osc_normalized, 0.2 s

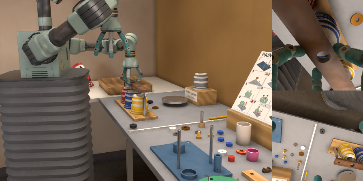R 342 -171 370, 0 0 -100, 0 100 0, 142, tips 0 -82 147, 71 41 147, -71 41 147. L 427 239 163, 2 1 -100, 96 26 2, 49, tips 0 37 147, 26 -16 145, -25 -16 145. Base. Camera 400 -1418 473, 3 98 -21, 100 -4 -2

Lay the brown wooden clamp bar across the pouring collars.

[0.000, 0.000, 0.000, 0.000, 0.000, 0.000, -1.00, 0.000, 0.000, 0.000, 0.000, 0.000, 0.000, 0.000, 0.000, 0.000, 0.000, 0.000, -0.002, 0.000, 0.000, 0.000, 0.51, 0.000, 0.000, 0.000, 0.000, 0.000, 0.000, 0.000, 0.000, 0.000, 0.000, 0.000, 0.000]
